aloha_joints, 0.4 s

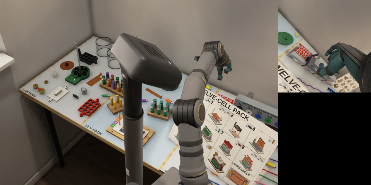R joints -65 34 -48 67 3 56 18, 539 252 1135, 3 -20 -98, 99 11 1, 18, tips 14 18 90, 14 61 91, 5 36 62. Torso joints 566. Base. Camera -433 -243 2029, 50 52 -69, 72 -69 0
[-1.132, 0.588, -0.843, 1.170, 0.044, 0.986, 0.318, 0.22, 0.014, 0.018, 0.090, 0.014, 0.061, 0.091, 0.005, 0.036, 0.062, 0.566, 0.000, 0.000, 0.000]

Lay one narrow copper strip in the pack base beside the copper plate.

[-1.133, 0.588, -0.844, 1.170, 0.044, 0.986, 0.319, 0.22, 0.014, 0.018, 0.090, 0.014, 0.060, 0.092, 0.005, 0.037, 0.062, 0.566, 0.090, 0.004, 0.002]
